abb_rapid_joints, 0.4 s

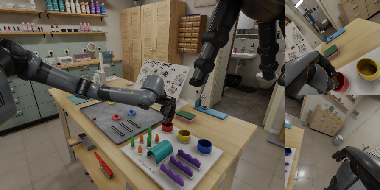R joints 89 67 -54 84 -103 85 -144, 649 -168 1264, 0 -1 -100, 100 0 0, 96, tips 17 -13 122, 29 106 123, 6 107 125, -18 107 121. L joints 40 37 -40 89 16 -92 83, 685 251 939, 0 -1 -100, -72 -70 0, 9, tips 16 -34 124, 24 -58 125, 6 -60 125, -13 -41 59. Torso joints 700. Camera 493 -353 1319, 11 92 -38, 99 -12 -1
T_ROB_R: MoveAbsJ [89.4,67.3,-54.2,83.8,-102.5,84.7,-144.2], vmax, fine, tool0;
T_ROB_R: g_MoveTo 96.0;
T_ROB_R: Set_thumb [16.9,-12.7,121.9];
T_ROB_R: Set_index [29.1,106.0,123.5];
T_ROB_R: Set_middle [5.6,107.0,124.6];
T_ROB_R: Set_ring [-18.0,106.8,121.1];
T_ROB_L: MoveAbsJ [39.7,37.0,-39.6,88.5,15.9,-92.0,82.9], vmax, fine, tool0;
T_ROB_L: g_MoveTo 8.5;
T_ROB_L: Set_thumb [16.4,-33.8,123.8];
T_ROB_L: Set_index [24.5,-58.1,124.9];
T_ROB_L: Set_middle [5.6,-59.6,125.0];
T_ROB_L: Set_ring [-13.4,-41.3,58.6];
Set_torso [699.9];

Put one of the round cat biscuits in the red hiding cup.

T_ROB_L: MoveAbsJ [39.3,36.6,-39.9,87.9,15.4,-91.2,83.3], vmax, fine, tool0;
T_ROB_L: g_MoveTo 0.0;
T_ROB_L: Set_thumb [17.4,-42.2,121.7];
T_ROB_L: Set_index [24.6,-53.8,123.6];
T_ROB_L: Set_middle [5.6,-55.9,123.6];
T_ROB_L: Set_ring [-13.3,-41.4,58.6];
